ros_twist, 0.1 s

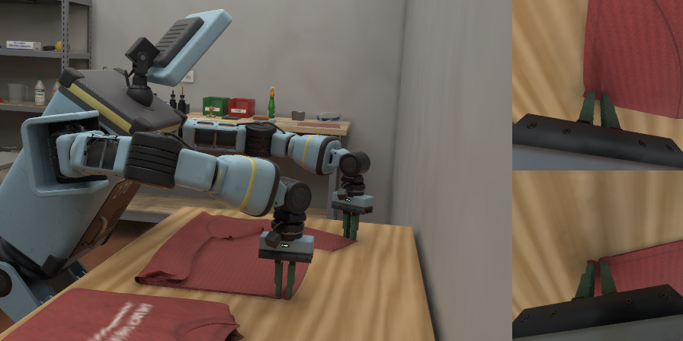R 567 -278 15, 0 0 -100, -100 0 0, 12. L 689 249 14, 1 -1 -100, -85 53 -1, 12. Base. Camera 717 -1615 492, -16 97 -16, 98 17 5

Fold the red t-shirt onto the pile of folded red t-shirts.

right_twist: {linear: {x: -0.017, y: 0.001, z: 0.000}, angular: {x: 0.00, y: -0.03, z: 0.00}}
right_gripper: {position: 0.006}
left_twist: {linear: {x: -0.013, y: 0.010, z: 0.000}, angular: {x: -0.02, y: -0.02, z: 0.00}}
left_gripper: {position: 0.006}
cmd_vel: {linear: {x: 0.000, y: 0.000}, angular: {z: 0.00}}
